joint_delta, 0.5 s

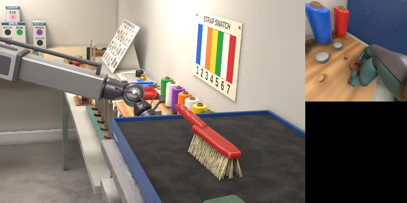R joints 17 77 248 -31 -44 80, 840 -294 6, 35 9 -93, 27 -96 0, 18, tips 17 22 105, 17 75 105, 6 36 87, -9 32 78, -18 32 70. Torso joints 607. Base. Camera 404 -1589 589, 26 92 -28, 96 -26 4

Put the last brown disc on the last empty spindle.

R504532479519473473484t500504499i500496499m500498495r500499496l501499496 B500500500
